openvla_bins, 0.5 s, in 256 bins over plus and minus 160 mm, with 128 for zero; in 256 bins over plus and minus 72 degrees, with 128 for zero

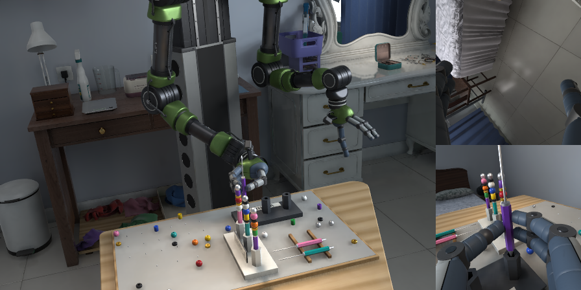R 70 111 1222, -25 38 -89, -96 -1 27, 7, tips 0 -13 145, 12 11 147, -12 11 147. L 471 -2 1537, 45 86 -23, -34 40 85, 126, tips 0 75 145, 12 -74 147, -12 -74 147. Base. Camera 670, -9 -93 -37

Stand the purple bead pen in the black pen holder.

129 144 134 128 128 128 0 128 128 128 128 128 128 128 128 128 128 128 128 128 128 128 255 128 128 128 128 128 128 128 128 128 128 128 128
